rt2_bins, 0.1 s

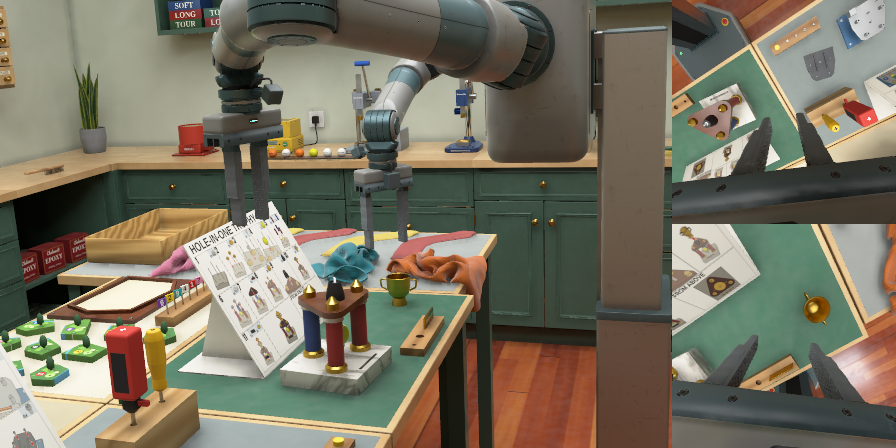R 415 -224 182, 0 0 -100, -64 -77 0, 80. L 462 359 369, 0 0 -100, 36 93 0, 39. Base. Camera -126 1547 642, 34 -91 -22, -94 -34 -6

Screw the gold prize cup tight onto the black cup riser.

0 128 114 124 127 127 162 96 128 128 128 128 128 128 178 128 128 128
